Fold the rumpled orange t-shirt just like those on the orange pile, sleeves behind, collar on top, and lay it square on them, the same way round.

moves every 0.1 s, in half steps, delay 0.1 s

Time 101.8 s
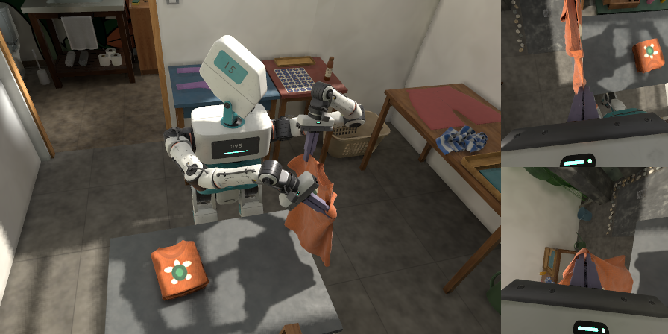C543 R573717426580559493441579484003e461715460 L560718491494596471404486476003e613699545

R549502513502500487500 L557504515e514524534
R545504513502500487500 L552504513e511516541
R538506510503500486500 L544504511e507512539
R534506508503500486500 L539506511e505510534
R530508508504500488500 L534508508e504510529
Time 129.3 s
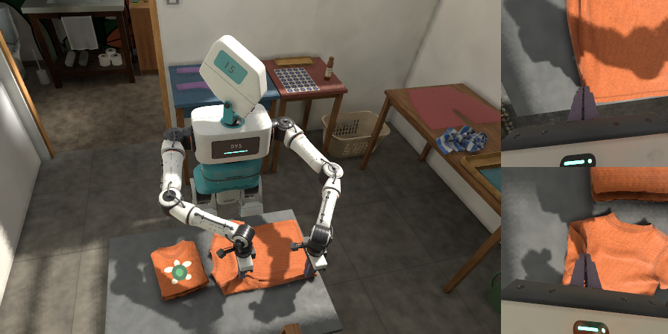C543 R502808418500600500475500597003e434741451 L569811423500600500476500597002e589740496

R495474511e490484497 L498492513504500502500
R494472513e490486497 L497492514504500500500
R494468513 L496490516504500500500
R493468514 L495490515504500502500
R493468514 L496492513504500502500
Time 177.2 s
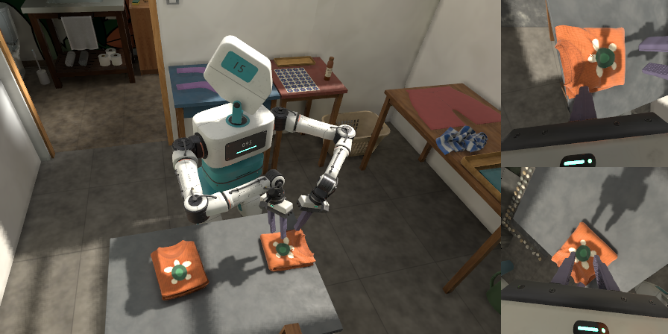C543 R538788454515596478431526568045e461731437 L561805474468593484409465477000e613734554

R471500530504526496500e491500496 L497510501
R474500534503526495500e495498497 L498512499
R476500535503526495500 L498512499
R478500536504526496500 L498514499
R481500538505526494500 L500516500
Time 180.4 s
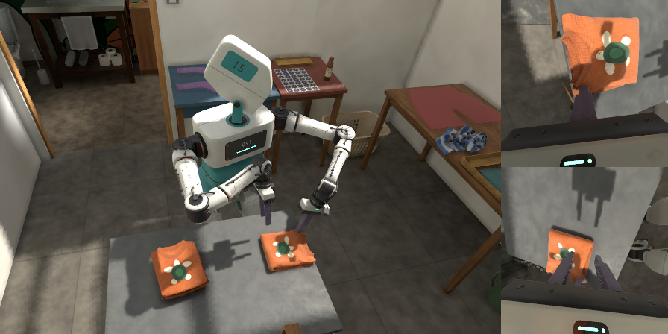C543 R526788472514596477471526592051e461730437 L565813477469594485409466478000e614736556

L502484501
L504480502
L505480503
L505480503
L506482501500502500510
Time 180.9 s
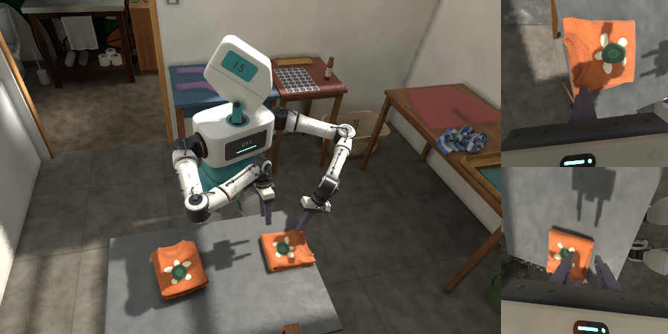C543 R526787472514596477471526592051e461730437 L566809478469594485409466478000e614735557

L509480500498508499507
L513478500497516496509
L517476497496522496500
L519476494496524496507
L520478492496522496500
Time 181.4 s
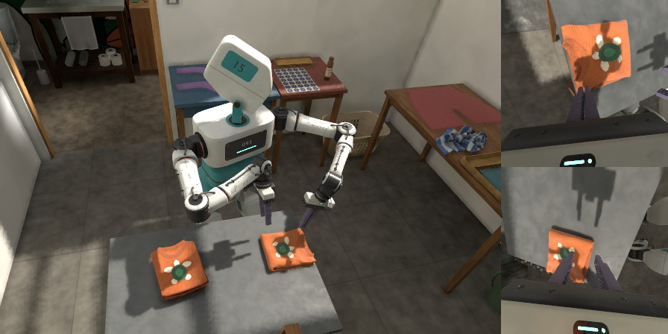C543 R526787472514596477471526592051e461730437 L569803478469594486406467489004e614733558

L521480490496522496511
L519484489496522496500
L517488488496522496504
L515494487497526496500e496492480
L515496487499530497504e494494477
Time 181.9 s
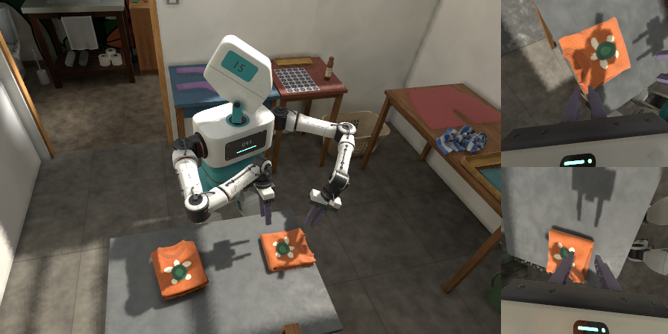C543 R526787472514596477471526592051e461730437 L574798475470595489405471511019e614731555

L513498487498530499500e494500477
L513498484496530498505e492502476
L513498484496532498500e491502473
L513498482498532499504e487502471
L514500480498530499500e487500469
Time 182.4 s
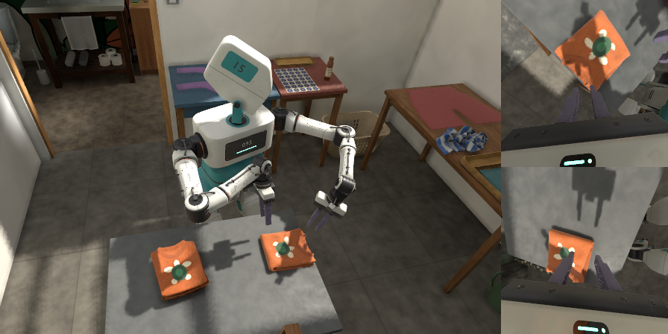C543 R526787472514596477471526592051e461730437 L578797471469595496412473539028e611731548

L513500479496530498504
L513498478496532498500
L514498476498532499504
L513498475498530499500
L513500475496530498504
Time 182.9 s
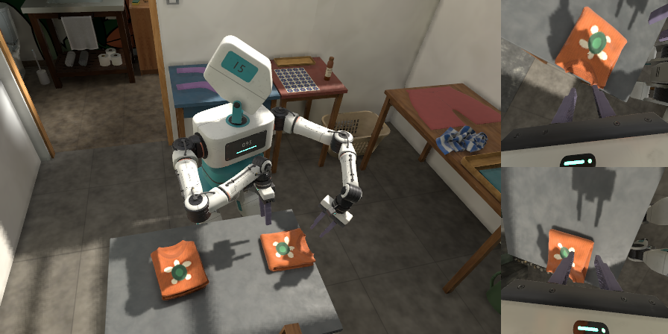C543 R526787472514596477471526592051e461730437 L582796465469595503427475564040e606731538

L514500471496532498500
L513500469496532498504
L512500468496532498500
L510500471496528498500
L506500483498518499500
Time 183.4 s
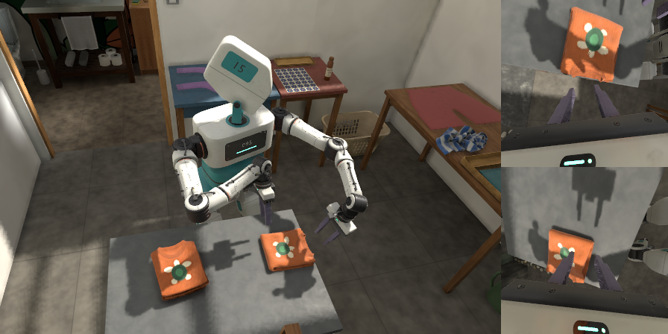C543 R526787472514596477471526592051e461730437 L585796457472595510450477583048e597732525

hold
hold
hold
L501500498 B500500499
B500500489
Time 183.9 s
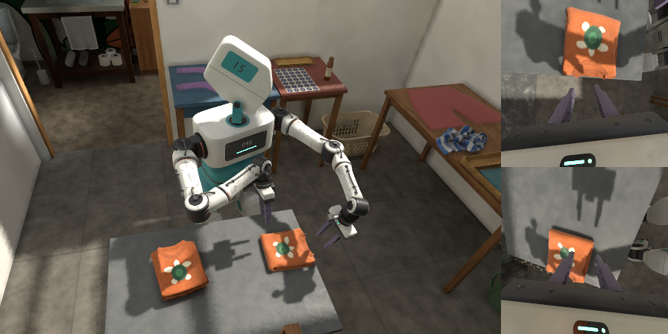C543 R526787472514596477471526592051e461730437 L586796455473596511457478587048e593731522

B500500472
R498500499 L496500498 B500500456
B500500450
R498500499 L498500499 B500500454
B500500467
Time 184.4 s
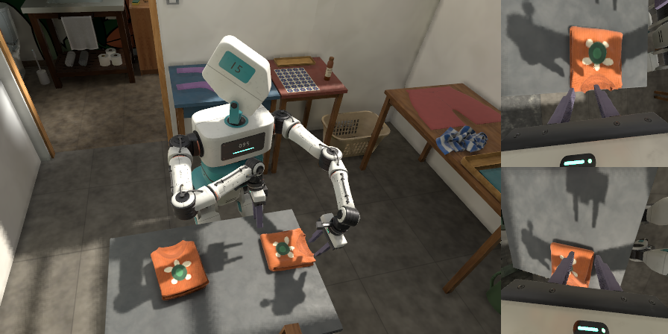C543 R516787467511596476482526595051e447730440 L573796443474596514467478592048e589731509

B500500486
R504500502 L504500502
hold
R500500500
hold
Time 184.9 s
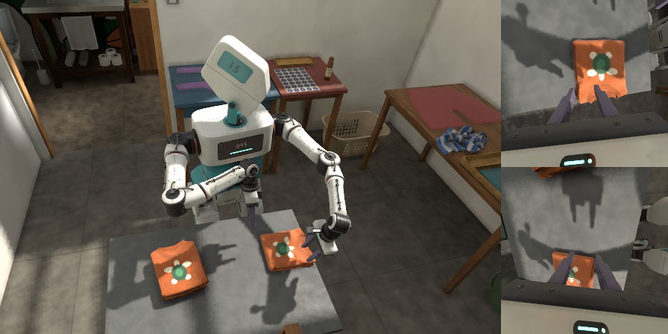C543 R511787465510596475487526596051e441730443 L567796438475596516473478594048e586731503

hold
hold
R532506507
R563512513503498499500 L500502500500500500503
R572516516503496499500
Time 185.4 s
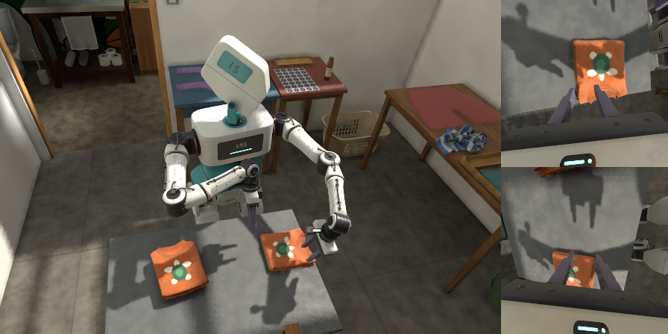C543 R514788466510596475487526596051e443730443 L567796438475596516473478594048e586731503

R568514516502496496503 L500504500498502499505
R566514515502496496500 L497504501
R563514513504496497504 L499506502500500500503
R558516513 L502506501500500500500
R556516513501496498505 L500506500
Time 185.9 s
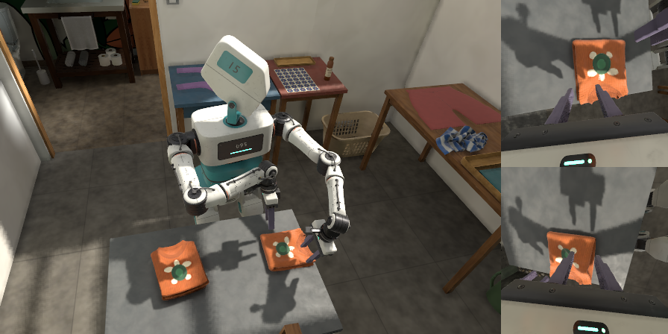C543 R532792470512597478484523596051e459733447 L567797438476596515473479594055e586732503

R553516511502496496500 L500508500
R548516511502496496500 L500510500498502499500
R545516509502496496500 L499510502
R540516509504496497503 L501508503499500502504
R535518506 L500510500499500502500
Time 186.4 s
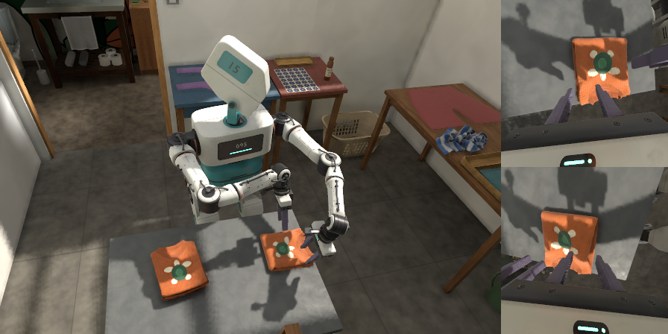C543 R547797473514597481481522596056e470736453 L567800438476596514474480594055e587733504

R529518505501498498500 L500510500498502499506
R522516504502496496500 L499510502
R519516503 L499510502
R515518501501498498500 L500512500
R513518502 L500512500
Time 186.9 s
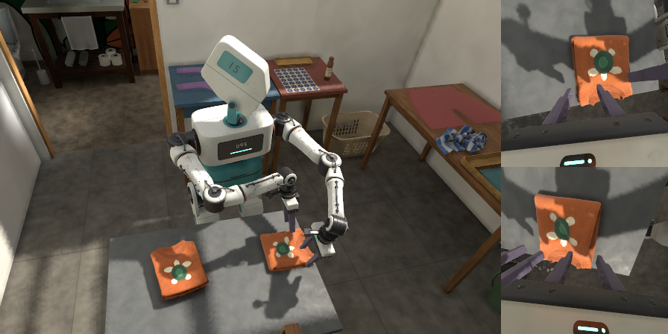C543 R554802475516597483479520596059e475739456 L567802439476596514475480595061e588735504

R508518502 L499514502
R507520499e506504505 L499516502
R507520499e504504504 L499518502
R508520502e504508504 L499518502
R506522501e504510504 L499520502
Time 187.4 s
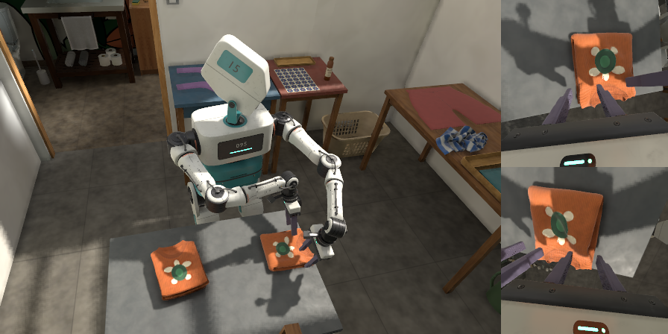C543 R557807475516597483479520596059e476741457 L567807439476596514475480595061e588736505

R505520498 L501520503
R504520497 L501522503
R503520499 L501520503
R500512500 L500512500
hold
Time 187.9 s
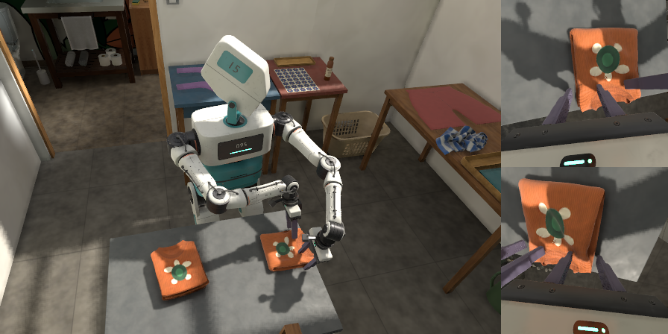C543 R558813475516597483479520596059e477743458 L567812440476596514475480595061e588739505

hold
hold
R500502500 L500502500
R500504500 L500504500
R500506500 L500506500
R501506498 L500508500
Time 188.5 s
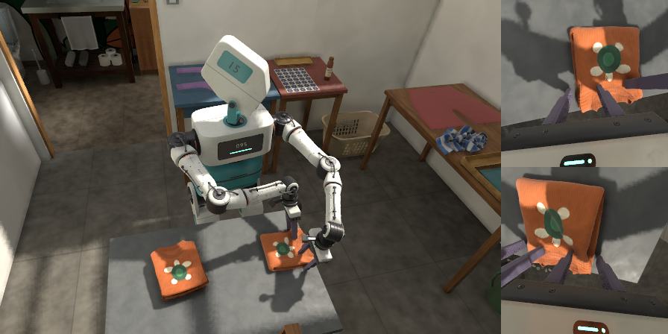C543 R558813475517597483479520596059e477744458 L567813440476596514475480595061e588740505

R500506500 L500506500
R500506500 L500504500
hold
hold
hold
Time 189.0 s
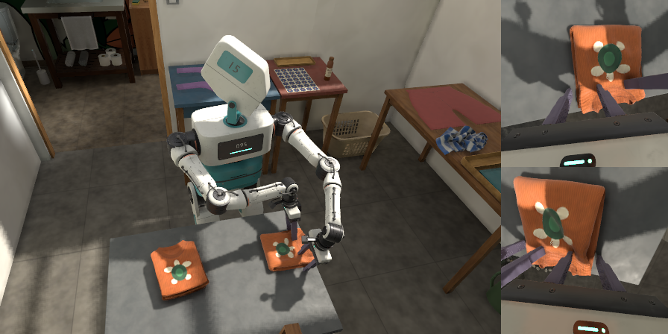C543 R558815475517597483479520596059e477745459 L567815440476596514475480595061e588741505

R500500500500500500497 L500502500500500500496
R500502500500500500493 L500502500500500500492
R501502498 L499502502
R502502496502500501489 L498502504500500500495
R502502496 L499502506
R500502496500500500495 L500500504500500500495
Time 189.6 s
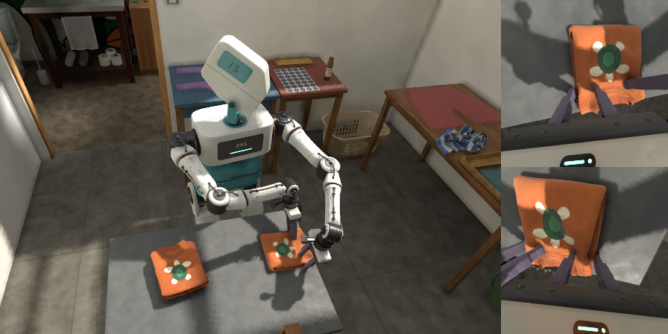C543 R558815474516597484478519596048e477745459 L566815440476596514475480595048e588741505

R500500496498500499500 L500500504
R500500496496500498496 L498500504502500501497
R501500494 L498500504504500502500
R502500496497500501496 L498500504504502502495
R502500496496502500500 L497500505504502502500
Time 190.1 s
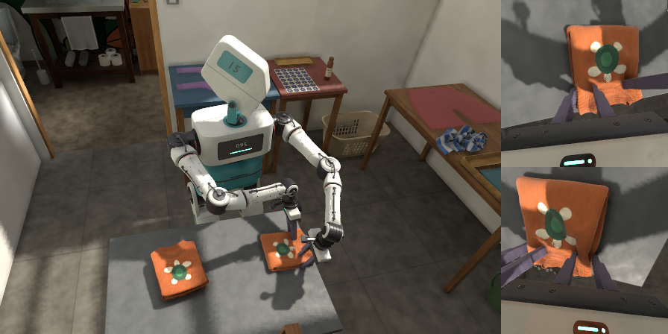C543 R558815473517597482479521595035e477745458 L566815441476596515475478594035e588741506

R500502496 L499500506504500500500
R501500494496500498500 L500502504504500500500
R500500496494500499500 L499502502504502502500
R501500498 L499500502
L499500502502500501500
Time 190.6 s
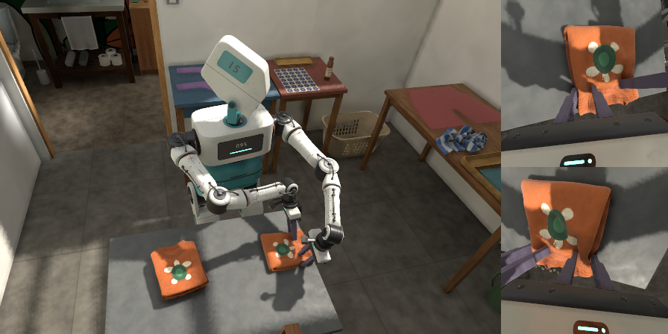C543 R559815472517596478479526594035e477744459 L566815442475595519477475594035e587741504

hold
hold
hold
R500502500504500500500 L502502501496498498500
R500502500508500502500 L502502501493498496500
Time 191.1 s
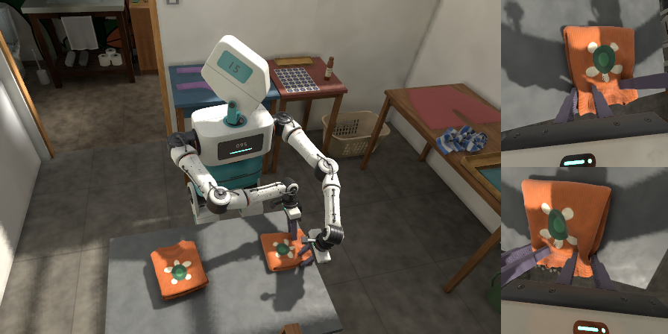C543 R559815472517596478479525594035e478744459 L566815443474595519477475594035e586742504

R500502500508498502500 L500502500493500496500
R500504500506498501500 L500502500494500499500
R499504497504500500500 L500502500496498500500
R500502500
hold
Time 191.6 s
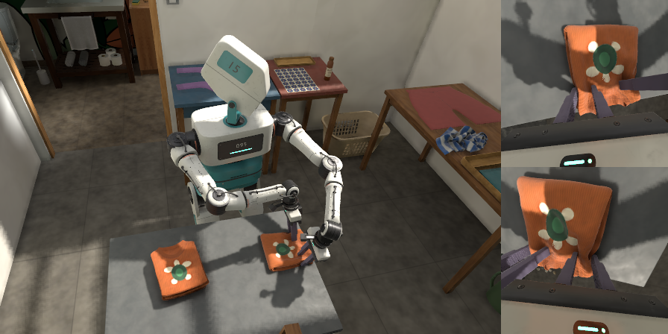C543 R559816472517597484479520596035e477745458 L566815443476596513475480595035e591741508

hold
R500502500500500500497 L500502500500500500497
R501502498500500500490 L500502500500500500490
L499502502
R502502496497500501500 L499500502502502501497
R502502496497500501497 L498502504504502502500
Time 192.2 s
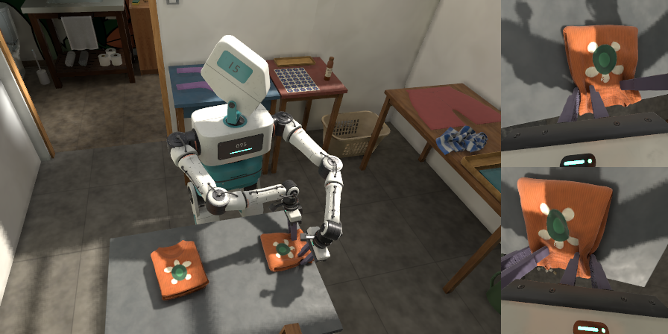C543 R559816471517597483479520596025e477745458 L566815443476596514475480595023e591741508

R500502496496500498493 L498502504504502500497
R500502496496500498500 L500502504506500501500
R500502496494502499500 L500502504506500501500
R500502496494502499500 L497502505505502503500
R500502496494500499500 L497500505505502503500
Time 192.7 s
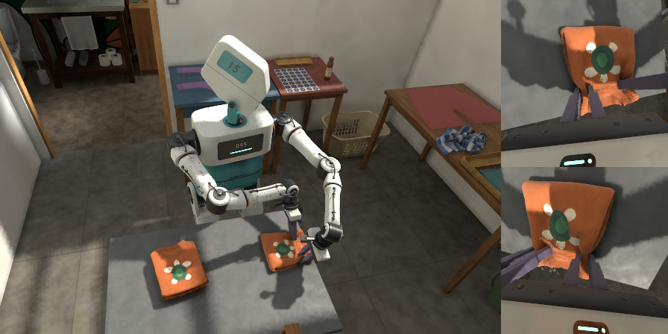C543 R559815470518596478480525595019e477745459 L565815444475595519476475594020e589742506

hold
hold
hold
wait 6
R502502496496502498491 L501502503506500501490
R501502494492502498491 L501502503508502502490
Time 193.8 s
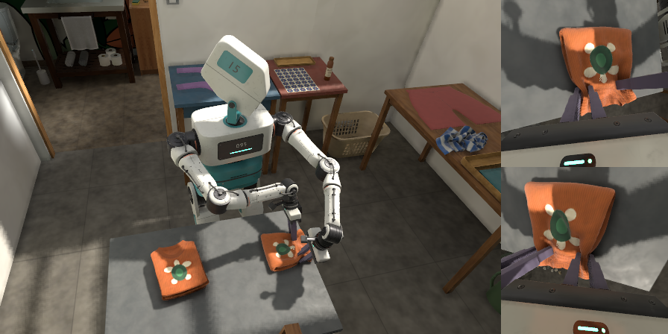C543 R559815470518595476479527594019e477744459 L565815445474594520477473594020e588742505

R501500494492502498491 L498502504508502502490
R501500494492502498500 L498500504508502502500
R499502497494500499494 L499500502505502503495
R501502498498500499494 L499502502502500501495
R501502498500500500494
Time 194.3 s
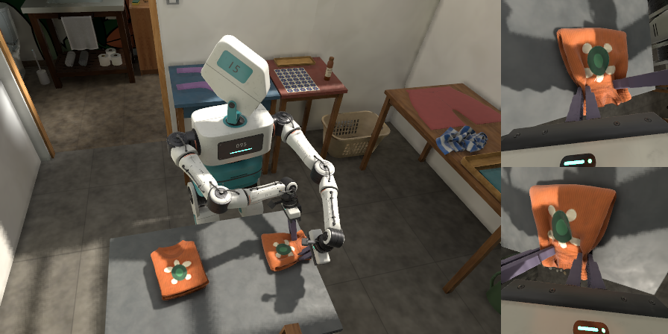C543 R559815469519593470481534592012e478744459 L565815445473592528479466592007e582742501

hold
R500502500500500500495
hold
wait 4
R499500502 L498498499
R499494502 L498492499
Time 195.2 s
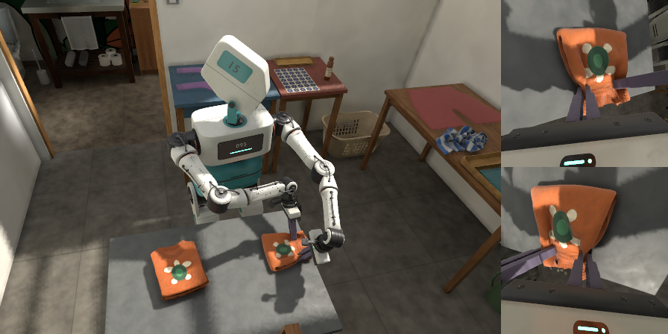C543 R559815469519593469481534592008e478744459 L565815446473592528479466592007e582742501

R497490501 L498488499
R497486501 L498484499
R497482501 L498482499
R497480501e500480496 L498480499
R497480501e500482496 L496480498e502482501
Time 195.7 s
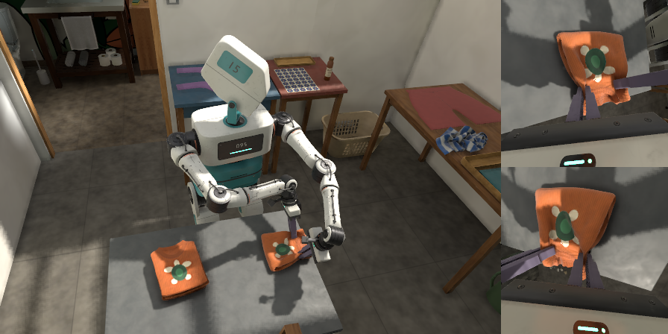C543 R559811469519593470481534592008e478742458 L564811446473592528479466592006e583741502

R497480501 L496480498
R497482501 L496480498
R497484501 L497484501
R497484501 L498486499
R497488501 L498488499
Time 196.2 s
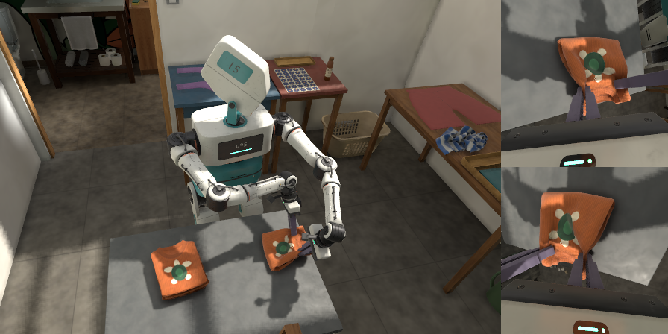C543 R558806469519593470481534592008e477739458 L564806445473592527479467592006e584737502

hold
R502498501
hold
hold
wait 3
R495488502500498500500 L496488500
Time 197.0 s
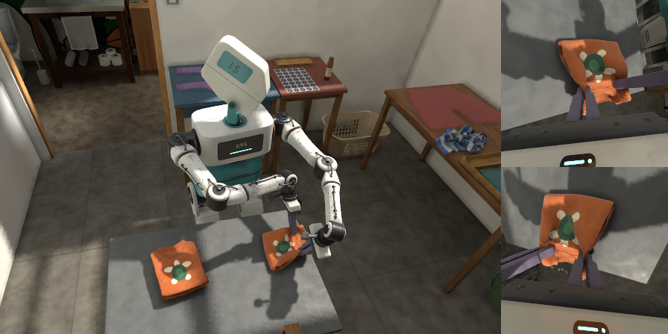C543 R558805469519593470481534592008e477738457 L563805445473592527479466592006e584737502

R488476501 L490476497500498500500
R487472500500498500500 L488472496
R486474502 L487474498500498500500
R487474500499496502500 L487474498500496500500
R488474501 L488472496
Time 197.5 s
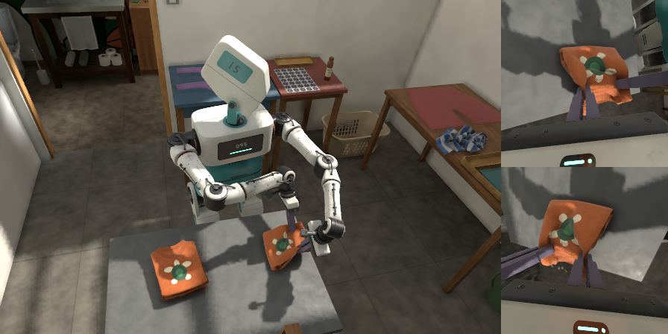C543 R555799469520593470480534592008e475735455 L561799445473592527477467591006e584734501

R486476502500498500500 L487474498500498500500
R484476501500498500500 L487476498500496500500
R485474499500496500500 L490476497
R485476499 L490474497500496500500
R483476498500498500500 L487474498
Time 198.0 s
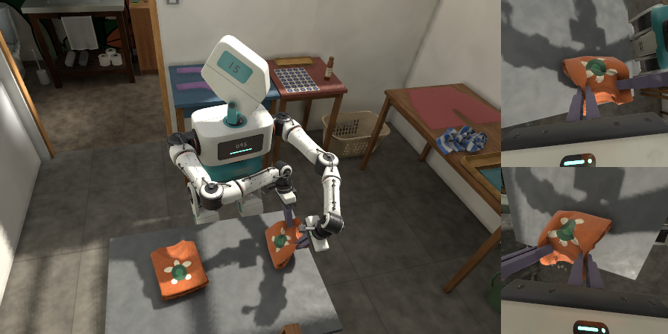C543 R551792469521593471477534591008e471732453 L558792444472592526475467591006e584731501

R482476500500496500500 L486476497500498500500
R483476498 L486478497499498502500
R483478498499498502500 L487478498500496500500
R483478498499498502500 L488476496500496500500
R481478497500496500500 L486476497500496500500
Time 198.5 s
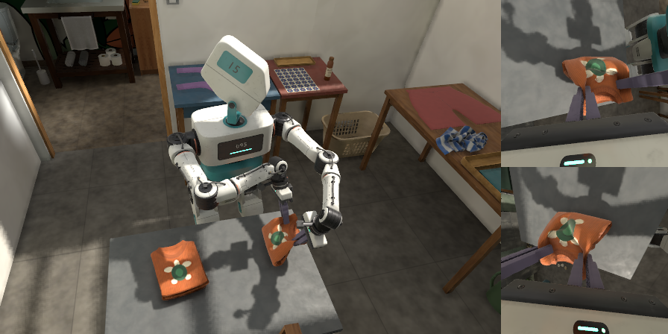C543 R547786469522593471475534590008e467729451 L554785444471592525472467590006e583728501

R481476497500492500500 L487478498502494501500e496484500
R481476497500490500500e476482490 L487478498502490501500
R479478496502490501500 L487476496500488500500
R479476494502490501500 L486476497498490499500
R478478496500490500500 L486476497500490500500
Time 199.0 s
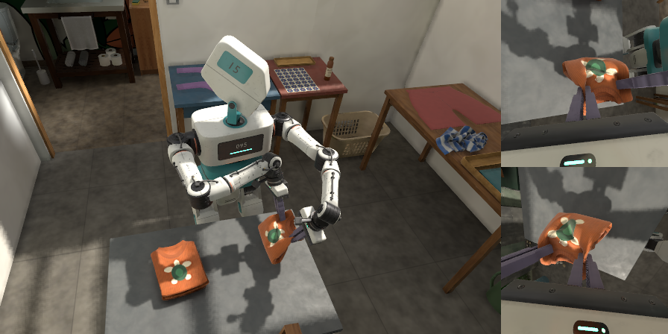C543 R541779468524593473468534589008e461725448 L550779443469592524466466588006e582724501

R478476496499488502500 L486476497499488502500
R476476495499488502500 L486478497500488500500
R476476495500490500500 L487478498500488500500
R474478494500490500500 L485476499500490500500
R474480494500488500500 L485478499500490500500
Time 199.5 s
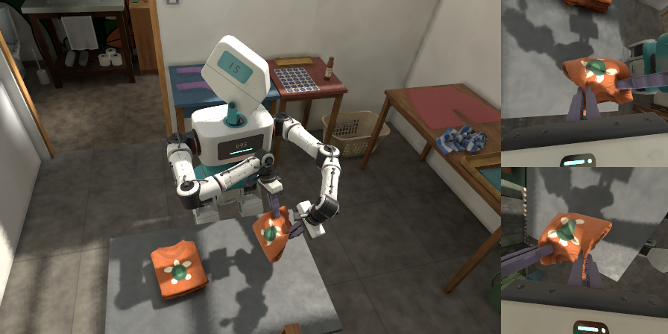C543 R535773466526593475460534585008e453723446 L546773443467592520457466584006e583722502

R474480494499488502500 L484480496500488500500
R474482494499490502500 L486482497500488500500
R474484494500490500500 L487484498500490500500
R473486496502488501500 L486486497500490500500
R474488494501488503500 L484486496500488500500
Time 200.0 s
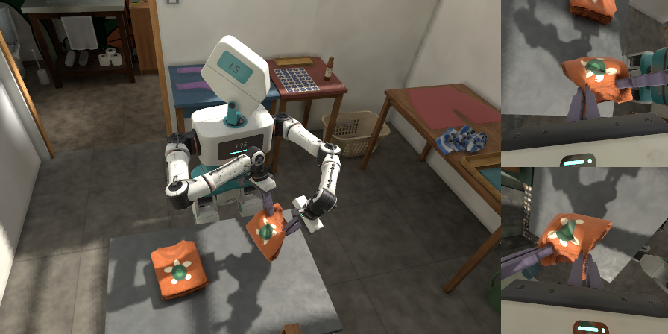C543 R528767464529593478451535580008e444722444 L542767442465592517449466579006e584720502

R474490494499488502500 L486488497500488500500
R474492494500488500500 L486492497500486500500
R474492494500486500500 L487494496500484500500
R475494492499484502500 L487494496500484500500
R478494491499482502500 L487492496500484500500
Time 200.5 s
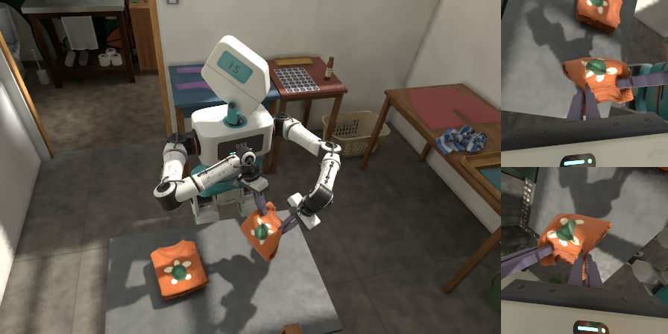C543 R521765462531593481442534574008e435723443 L538764441463592513440466572006e584718503

R476494490502482501500 L487494496500482500500
R475494487502484501500 L487494494500482500500
R476494486500484500500 L489496495498484499500
R476494486500484500500 L487496496498484499500e506490505
R476496486499484502500 L487496496500484500500e505488507
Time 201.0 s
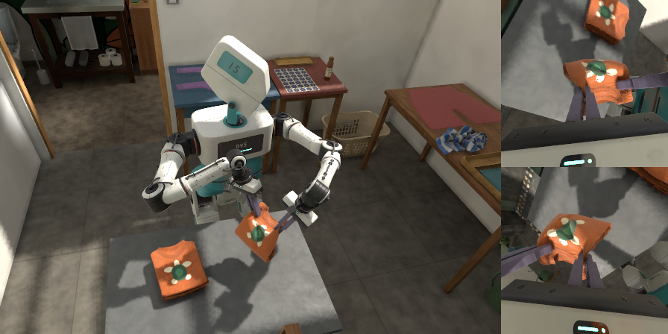C543 R514763459534593487431534564008e425725443 L534763440462592507430466562006e586718504

R475496483499484502500 L487496494500482500500e504494504
R476496481500484500500 L489496495500482500500
R475498483500484500500 L488496496500484500500
R475498483499484502500 L487498496500484500500
R476496481499484502500 L487498494500484500500
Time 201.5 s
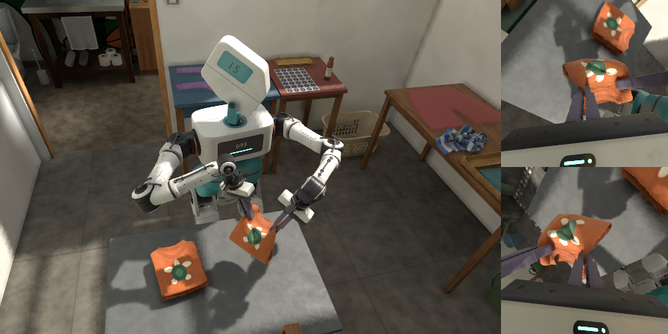C543 R508762454536593492422534553008e416727444 L530762439461592501421466551006e587716505

R476498481500484500500 L487500494500484500500
R476500481500484500500 L487500494498484499500
R486500488 L492500498500490500500
L500500500500496500500
R500500500
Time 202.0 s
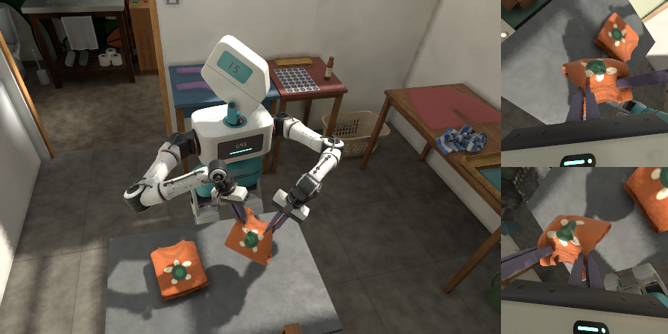C543 R502762449536593496416534542008e409730445 L526761438461592496415466540006e587716505

hold
L500500500
hold
hold
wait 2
B500500497
